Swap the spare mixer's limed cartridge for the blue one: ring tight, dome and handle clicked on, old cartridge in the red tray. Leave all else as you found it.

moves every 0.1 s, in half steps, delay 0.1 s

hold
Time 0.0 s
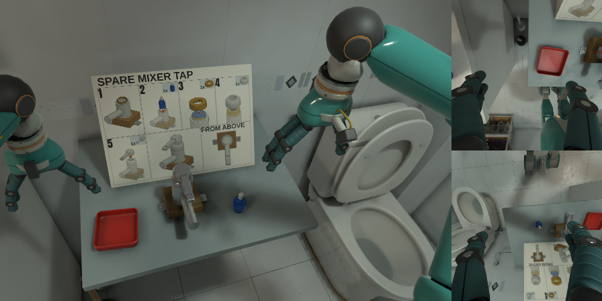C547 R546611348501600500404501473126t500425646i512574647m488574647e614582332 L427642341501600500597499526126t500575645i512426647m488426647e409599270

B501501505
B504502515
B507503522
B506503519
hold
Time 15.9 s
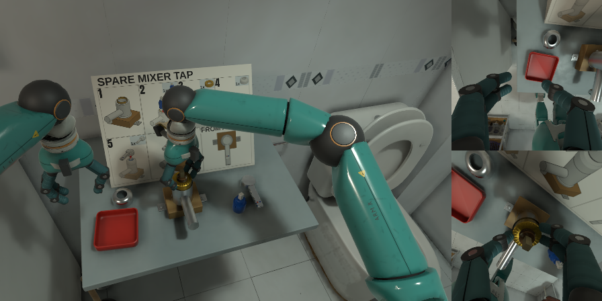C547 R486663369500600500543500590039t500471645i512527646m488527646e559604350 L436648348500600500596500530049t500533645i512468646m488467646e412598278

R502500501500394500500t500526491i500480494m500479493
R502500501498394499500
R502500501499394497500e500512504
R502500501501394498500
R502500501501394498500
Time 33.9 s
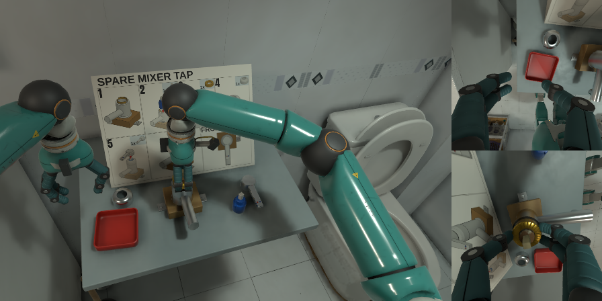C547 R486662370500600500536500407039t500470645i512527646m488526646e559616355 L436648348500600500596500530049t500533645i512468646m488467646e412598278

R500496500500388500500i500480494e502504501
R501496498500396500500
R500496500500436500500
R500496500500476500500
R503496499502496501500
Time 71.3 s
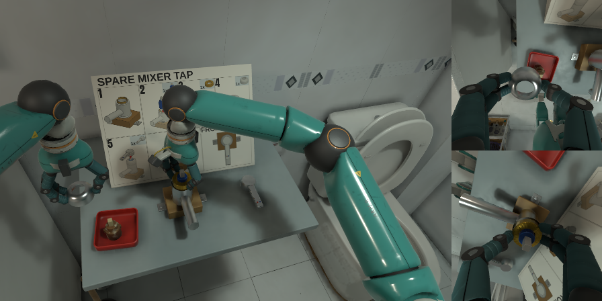C547 R486663369500600500434500575039t500471645i512526646m488527646e559612354 L436648348500600500596500529045t500530645i512468646m488468646e412598278

R504498501502608501500e501488496
R504498501500608500500
R504498501500608500500e500484494
R504498501500608500500
R504498501500608500500
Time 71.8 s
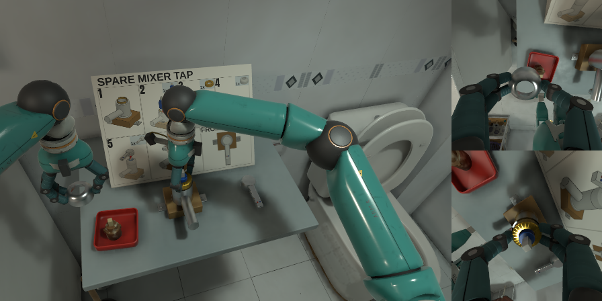C547 R486663370500600500537500593039t500471645i512526646m488526646e559608352 L436648348500600500596500529045t500530645i512468646m488468646e412598278

R504498501499608502500e500484494
R504498501501608503500t500513497i500490498m500490498
R504496501502608501500t500501500i500500501m500500501
R502496501500582500500t500499500i500502500m500502500
R502498501500538500500t500498500i500503500m500503500
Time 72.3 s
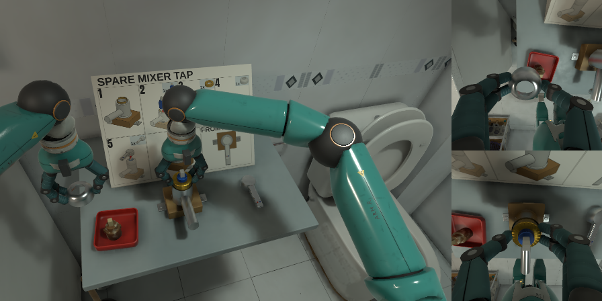C547 R486663370500600500597500526042t500468645i512527647m488527647e559605351 L436648348500600500596500529045t500530645i512468646m488468646e412598278

R502498501500510500500t500498499i500504499m500504499
R502500501500502500500t500496500i500506500m500506500
R500500500500478500500t500496500e501496498
R500500500500436500500m500504500
R501500498500406500500t500500501i500502500
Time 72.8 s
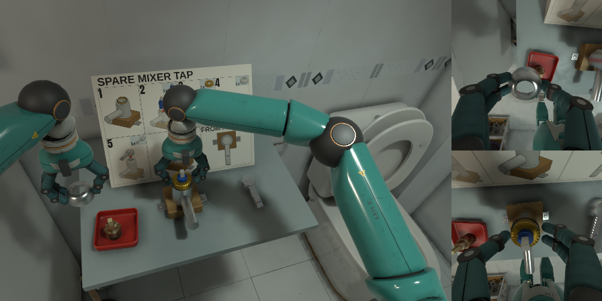C547 R486663370500600500591500542053t500463645i512533646m488533647e559605351 L436648348500600500596500529045t500530645i512468646m488468646e412598278

R500502500498396499500t500501500
R500500500499396497500e499510504
R500502500501396498500
R498500499500394500500
R500502500498394499500e500512504
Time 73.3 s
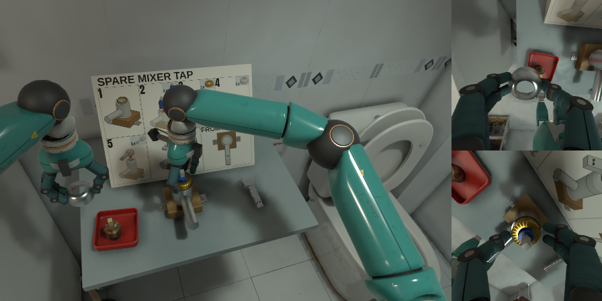C547 R486663370500600500516500599053t500464645i512534646m488535647e559609353 L436648348500600500596500529045t500530645i512468646m488468646e412598278

R500500500501396498500
R500498500501396498500
R500500500498394499500
R500502500498396499500e503512503
R500500500500396500500
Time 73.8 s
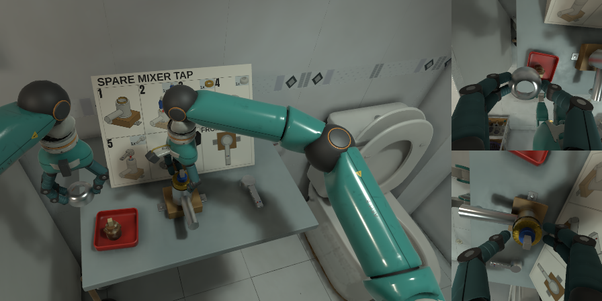C547 R486663370500600500426500568053t500464645i512534646m488535647e559612354 L436648348500600500596500529045t500530645i512468646m488468646e412598278

R500498500501394498500
R500500500501394498500e499508502
R500502500498396499500
R500500500498396499500e497504501
R500500500501396498500
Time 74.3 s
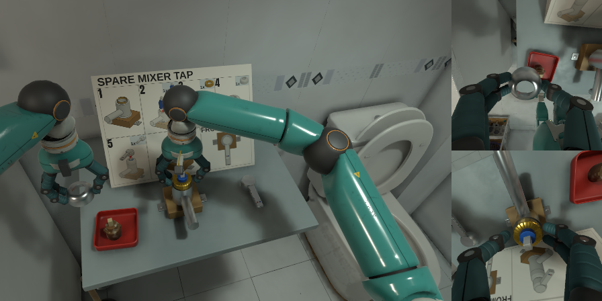C547 R486663370500600500403500476053t500464645i512534646m488535647e559614355 L436648348500600500596500529045t500530645i512468646m488468646e412598278

R500500500501394498500t500505500i500495500m500495500
R501502498498394499500
R500500500498420499500t500505500m500495500e497504501
R500500500500462500500t500505500i500496500m500495500
Rt500505500i500496500m500499500
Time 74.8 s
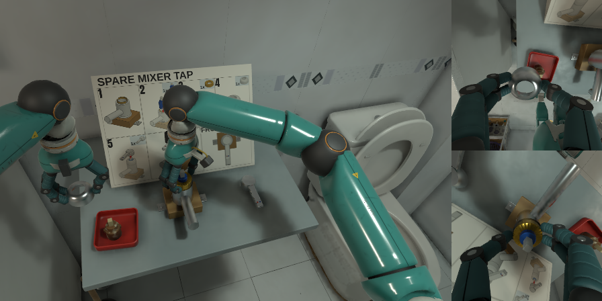C547 R486663370500600500446500416043t500469645i512529646m488530647e559616355 L436648348500600500596500529045t500530645i512468646m488468646e412598278

R500502500500498500500t500501500i500500501
R500500500t500514496i500491498m500489497
Rt500527490i500480494m500478494
R500500500500524500500t500533486i500474491m500473491
R500500500500568500500t500530487i500477492m500476492
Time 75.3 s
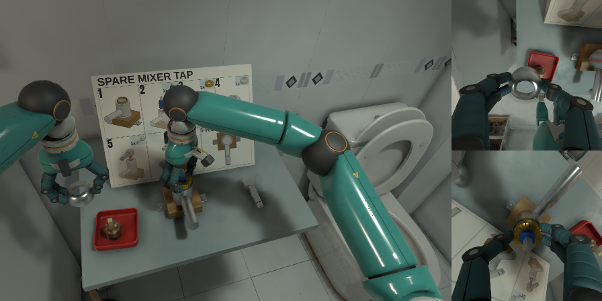C547 R486663370500600500445500416039t500472645i512527646m488528646e559616355 L436648348500600500596500529045t500530645i512468646m488468646e412598278

R500500500502598501500t500529488i500477493e501492498
R500500500502606501500t500527489i500478493m500477493
R500500500502606501500t500526490i500479494e501486496
R499498502500606500500m500478494
R499500502499608502500t500525491i500480494
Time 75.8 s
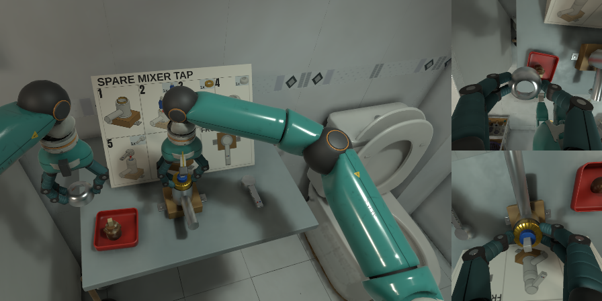C547 R486663369501600500400501501038t500472645i512527646m488528646e559614355 L436648348500600500596500529045t500530645i512468646m488468646e412598278

R501500503501608503500m500479494e501488498
R501498503502608501500
R500498504500608500500
R502498505500608500500e500488496
R503498503502608501500
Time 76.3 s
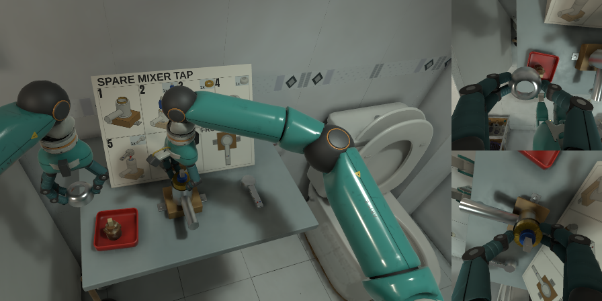C547 R486663369500600499448501585039t500472645i512527646m488528646e559611354 L436648348500600500596500529045t500530645i512468646m488468646e412598278

R503498503502592501500
R505498504500564500500
R505498504500544500500t500524491i500481494m500480494e503490497
R505498504502538501500
R505498504502538501500
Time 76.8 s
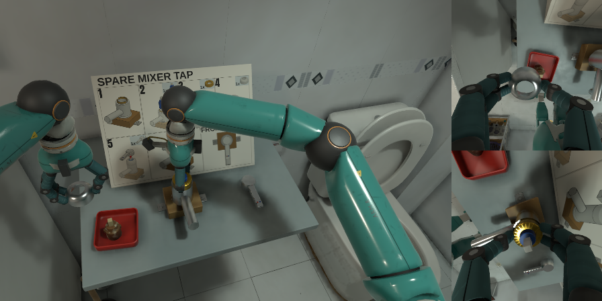C547 R486663369500600500504500600039t500472645i512527646m488528646e559609353 L436648348500600500596500529045t500530645i512468646m488468646e412598278

R505498504500538500500
R505498504500538500500
R506498502501538498500
R506498502501538498500
R506498502500538500500e503490497
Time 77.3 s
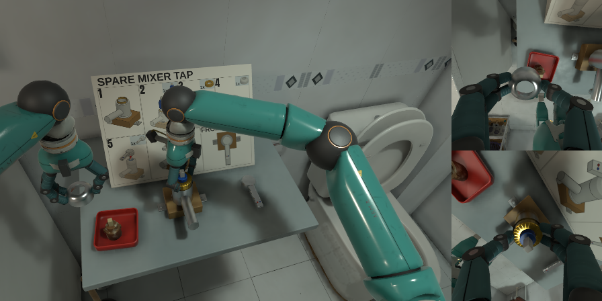C547 R486663369500600500538500593039t500472645i512527646m488528646e559608353 L436648348500600500596500529045t500530645i512468646m488468646e412598278

R507498503500532500500
R507498503500524500500
R500500500500496500500
hold
hold
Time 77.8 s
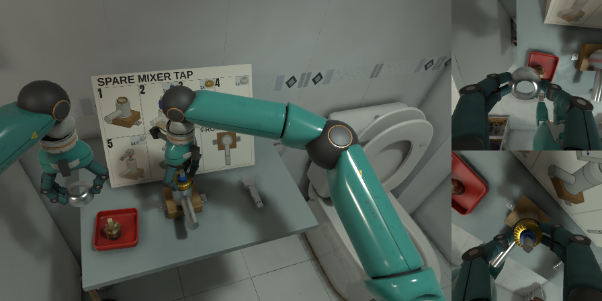C547 R485663369500600499547501588039t500472645i512527646m488528646e559608352 L436648348500600500596500529045t500530645i512468646m488468646e412598278

hold
Lt500467488i500530490
Rt500518494i500486496m500485496
Rt500506499i500495499m500495499
Rt500499500i500501500m500501500
Rt500498500i500502500m500502500
Rt500497500i500503500m500503500
Rt500496500i500504500m500504500
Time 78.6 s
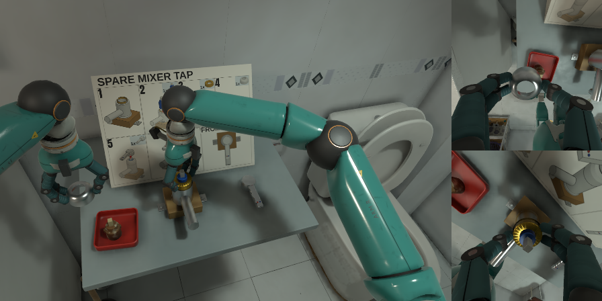C547 R486663369500600499547501588043t500469645i512529646m488530647e559608352 L436648348500600500596500529045t500531645i512469646m488469646e412598278

Li500528490m500529490
Ri500503500 Li500528491
R500496500t500496500i500504500m500503500 Lm500528491
R500472500i500504500m500503500
R501448498t500497500m500503500
R504432500
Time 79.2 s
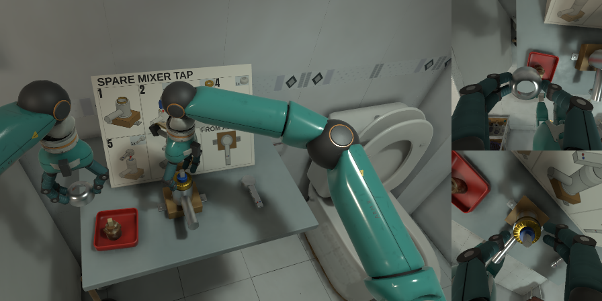C547 R486659369500600500547501588054t500464645i512535646m488535646e559607352 L436648348500600500596500529045t500531645i512469646m488469646e412598278

R512430503500494500500
R526452510500464500500e519478497
R541482516501432498500e533492509 L504500501
R550498520501416498500e547504516 L520500510
R556504522500414500500e554512521 L542500519
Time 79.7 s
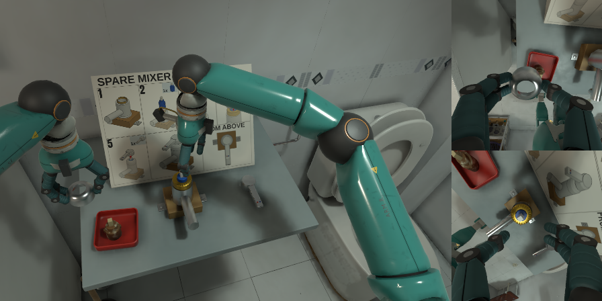C547 R494647372500600500506500600056t500463645i512536646m488536646e565602352 L438648349500600500596500529045t500531645i512469646m488469646e413598279

R558506521498414499500e555514519 L567500531
R558506521499414497500t500499500i500501500e552516516 L587500541
R558504521501414498500e551512513 L596498544
R556504522500412500500e551514512 L599498543
R556504522498412499500e550516509 L598498545
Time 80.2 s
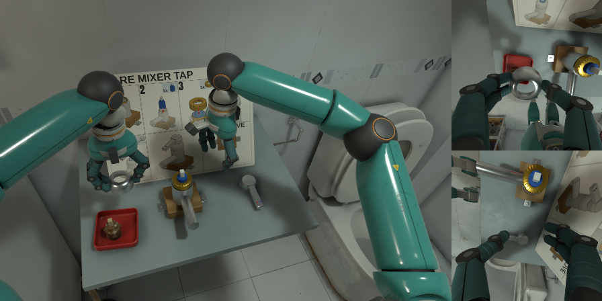C547 R510648379500600500431500573057t500462645i512537646m488536646e580606356 L461648359500600500596500529045t500531645i512469646m488469646e426594293

R557504520498414499500e546514507 L598500545
R555506519501414498500e547516506 L596500544
R552510520501414498500e543516504 L592502540
R547516518500414500500e539518505 L567516531
R539522515500418500500e535522505 L542530519
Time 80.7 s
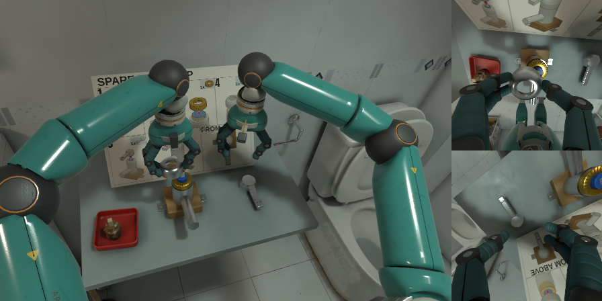C547 R523650384500600500400500508057t500462645i512537646m488536646e590609358 L484648369500600500596500529045t500531645i512469646m488469646e442594306

R534536511501440498500e533524504 L518538509
R531552510499464497500t500499500i500501500m500501500e531526504 L504536501
R522574509498484499500e528532505 L498526499
R513586505e521536506 L499512502
R506572502
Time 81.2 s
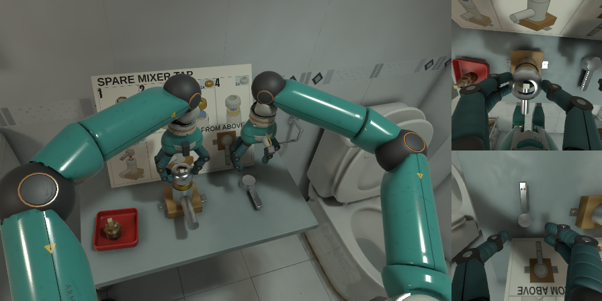C547 R531667387500600500405500469058t500462645i512537646m488537646e600618359 L488657371500600500596500529045t500531645i512469646m488469646e445598310

R502546501
R498522499
R498512499
hold
hold
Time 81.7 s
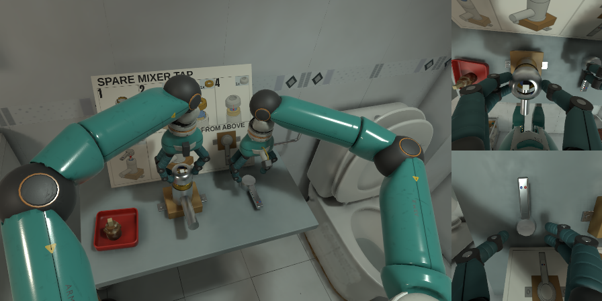C547 R531674387500600500405500470059t500461645i512537646m488537646e601622360 L488657371500600500596500529045t500531645i512469646m488469646e445598310

hold
L500502500
L500504500
L500508500
R502502501m500499500 L500512500
R503516503t500504500i500497500m500497500 L500516500
R502530505t500502500i500498500m500498500 L500516500
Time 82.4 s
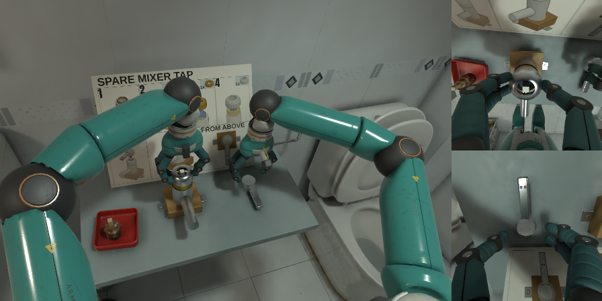C547 R531674387500600500405500469059t500462645i512537646m488537646e601622360 L488659371500600500596500529045t500531645i512469646m488469646e445599310

R500540504t500506500i500495500m500495500 L500516500
R501542503t500501500i500498500m500499500 L500516500
R500538500t500504500i500497500m500497500 L500518500
R501530498t500503500i500496500m500496500 L500518500
R500516500t500511500i500489500m500489500 L500522500
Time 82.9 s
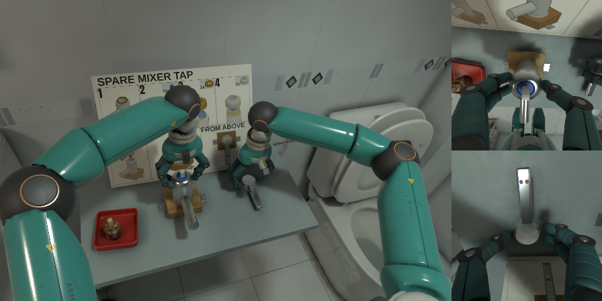C547 R531684387500600499405500470050t500466645i512533646m488533646e602627361 L488663371500600501596500529045t500531645i512469646m488469646e444600310

R501506503501498498500t500508499i500493499m500493499 L500528500
Rt500502500i500498500m500498500 L500534500t500465485i500527492m500527492
R499502502500502500500t500506499i500496499m500495499 L500540500
Rt500521493i500485496m500484495 L498540499
Rt500534485i500474491m500473491 L498538499t500465485i500529492m500529492
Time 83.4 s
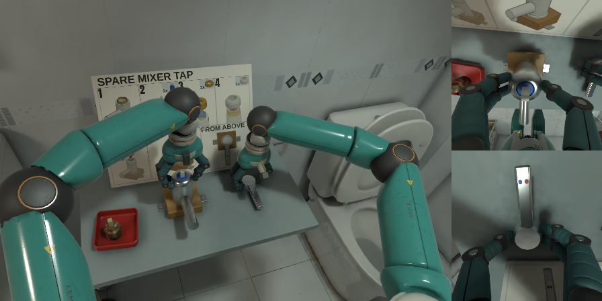C547 R531686387500600500405500470039t500472645i512527646m488528646e601627361 L488663371500600502596499529045t500530644i512468646m488468645e444601311

Rt500536482i500472490m500470489 Lt500464484i500531491m500531491
Ri500472490m500470489
R499500504
Rt500529487i500476492m500474491
R498500506t500524491i500480494m500478494
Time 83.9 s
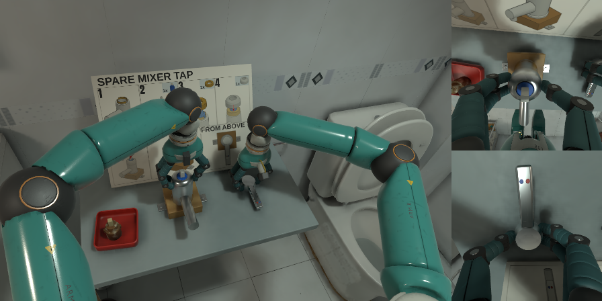C547 R532686387500600500405500470035t500474644i512526646m488527646e601627361 L488663371500600502596500529045t500530644i512468645m488468645e444601311

hold
R498500506
hold
hold
hold
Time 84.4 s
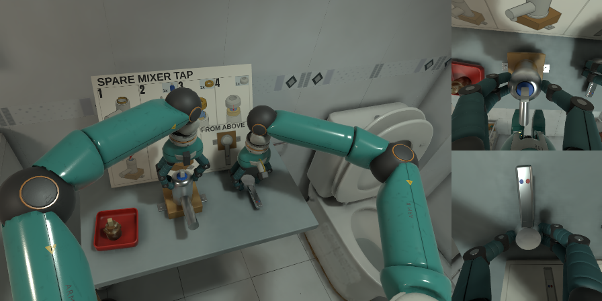C547 R531685388500600500405500470036t500474644i512526646m488527646e601627361 L488663371499600502596500529045t500530644i512468646m488468645e444601311

L498526499
L498516499
L498508499
L498502499
L498498499
L498496499
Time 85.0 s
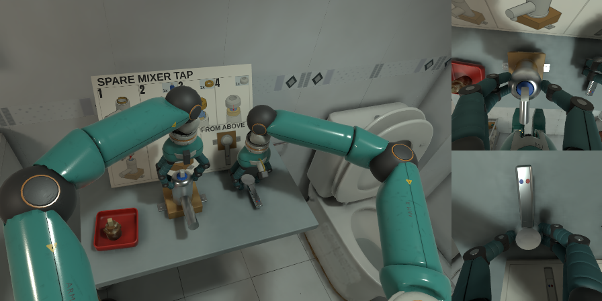C547 R531686388500600500405500470036t500474644i512526646m488527646e601627361 L488663371499600500596500529045t500530644i512468646m488468646e444601311

hold
hold
L500500500500500500500
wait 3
L498498499t500477493i500519496m500519496
Rt500523491i500480494 L498498499501498498500t500496499i500503500m500503500
L498498499t500501500i500499500m500499500
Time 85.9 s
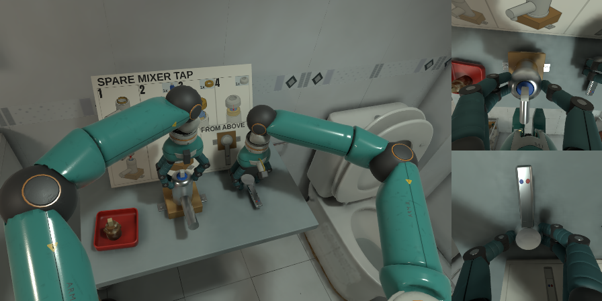C547 R531686388500600500405500470036t500474644i512526646m488527646e601627361 L488663371499600500596501529046t500531645i512468646m488468646e444601311

Lt500502500i500498500m500498500
Lt500502500i500496500m500496500
R500496500 Lt500506500i500494500m500494500
R500476500 Lt500509500i500493500m500493500
R498450499 L500496500500502500500i500495500m500495500
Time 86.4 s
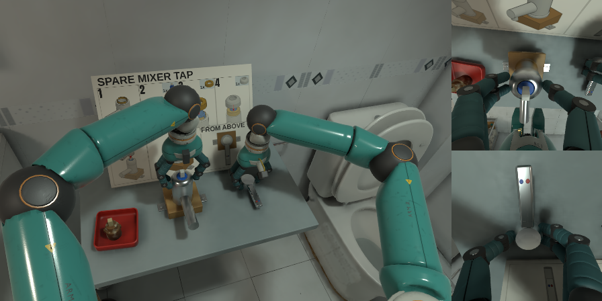C547 R531685388500600500405500470036t500474644i512526646m488527646e601627361 L488662371500600500595500530054t500535645i512464646m488464646e444601311

R498424499 L501480498t500504500
R498406499t500525490i500479493m500477492 L501460498
R496398499t500528488i500476492m500474491 L498438499
R491400496t500531486i500474490m500472489e478450491 L491428496
R472408489t500533485i500472490m500471489 L469446486
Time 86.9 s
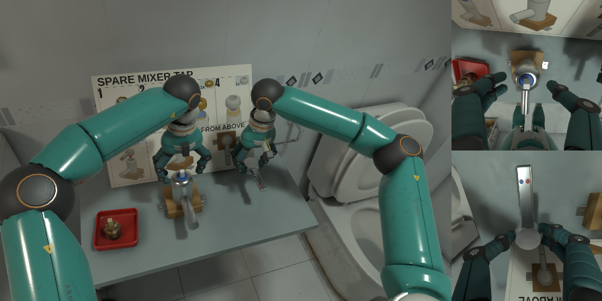C547 R531665388500600500405500470036t500474644i512526646m488527646e599619360 L487654371500600500596500529065t500542645i512459646m488460646e445598309

R452418481i500473490 L441470475
R427442472 L419486466
R412466466 L407490459e431492447
R407484463 L404494456e431494441
R406492465 L404494456
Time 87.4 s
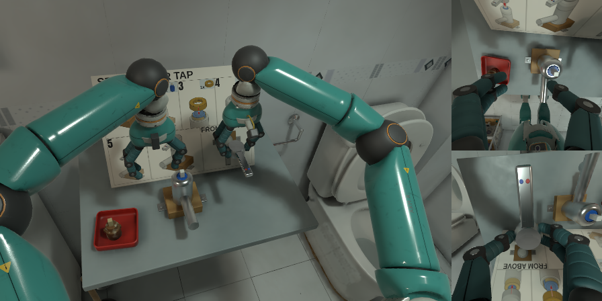C547 R513646381501600500405500470035t500474644i512526646m488527646e579609357 L468645363500600501596500529065t500542645i512459646m488460646e429594296

R404494465e417490481 L402494455
R407496463e417490476 L403494458
R418500468e428498476 L408494460
R437510475e443502480 L421494465
R462518487501498503500 L446496474
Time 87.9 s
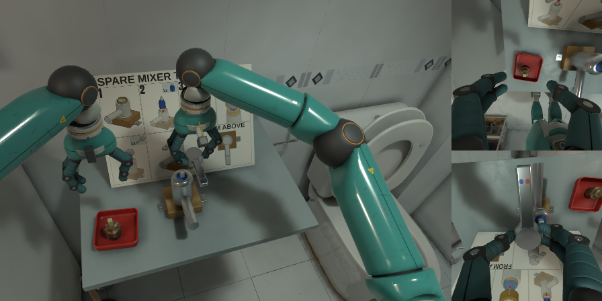C547 R490645371501600500405501470035t500474644i512526646m488527646e557607352 L442643351500600501596499529065t500542645i512459646m488460646e415597281

R483524495t500532486 L469498486
R496520499 L487498495
R500510500
L500500500
R500500500
